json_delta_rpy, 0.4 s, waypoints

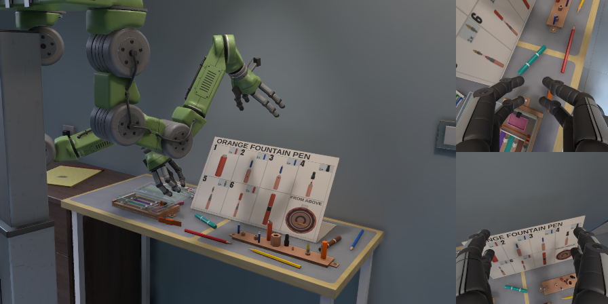R 611 -198 398, 71 0 -70, 0 -100 -1, 126, tips 18 -74 147, 18 74 147, -18 74 147, -18 -74 147. L 414 -16 114, 34 -42 -84, -86 -50 -9, 28, tips 18 23 147, 18 -20 146, -18 -20 146, -18 20 146. Base. Camera -533 -1155 598, 70 67 -23, 70 -72 4

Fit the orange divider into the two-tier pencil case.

{"right": {"position": {"x": 0.3, "y": 0.2, "z": -0.1}, "thumb": {"thumb_x": 0.0, "thumb_y": 0.1, "thumb_z": 0.0}, "index": {"index_x": 0.0, "index_y": -0.1, "index_z": 0.0}, "middle": {"middle_x": 0.0, "middle_y": -0.1, "middle_z": 0.1}, "ring": {"ring_x": 0.0, "ring_y": 0.1, "ring_z": 0.0}}, "left": {"position": {"x": -29.7, "y": -25.9, "z": -42.5}, "rotation": {"roll": -5.0, "pitch": 3.3, "yaw": -8.2}, "thumb": {"thumb_x": 0.0, "thumb_y": -1.7, "thumb_z": 0.0}, "index": {"index_x": 0.0, "index_y": -2.1, "index_z": 0.5}, "middle": {"middle_x": 0.0, "middle_y": -2.1, "middle_z": 0.5}, "ring": {"ring_x": 0.0, "ring_y": 2.1, "ring_z": 0.5}}, "base": {"forward": 0.0, "left": 0.1, "turn_left": 0.0}}
